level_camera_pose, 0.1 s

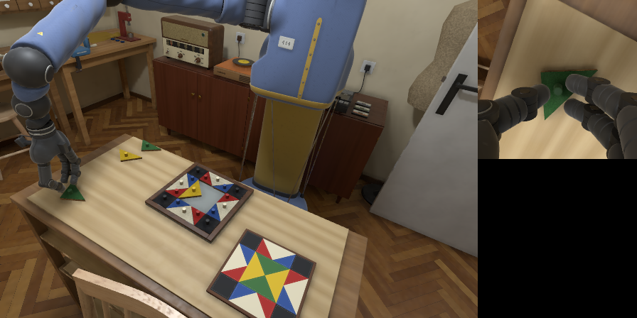R -484 599 604, 0 100 0, 11 0 99, 16, tips 0 -20 177, 15 18 178, -15 19 179. Base. Camera 663, 6 60 80, 100 -9 0
R379650401500600500511500599016t500500500i500500500m500500500 B500500500

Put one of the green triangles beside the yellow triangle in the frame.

R379650401500600500511500599015t500501500
